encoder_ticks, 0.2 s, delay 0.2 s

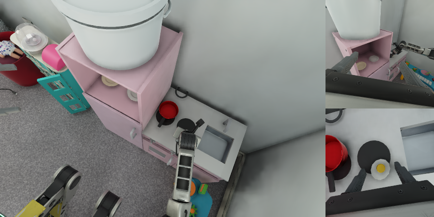R joints 49 33 -40 72 -138 74 19, 618 -285 513, 44 2 -90, 4 -100 0, 76. L joints 32 45 24 141 -90 84 -2, 363 206 886, 70 -67 -23, -71 -67 -22, 110. Torso joints 74. Camera 328 -232 1331, 39 13 -91, 48 -87 8
2600,2420,1596,2862,475,2893,2259,76,2409,2564,2324,3653,1019,2998,2030,110,74

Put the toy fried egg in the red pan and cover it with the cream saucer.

2602,2411,1592,2840,471,2876,2253,76,2409,2564,2324,3653,1019,2998,2030,110,74
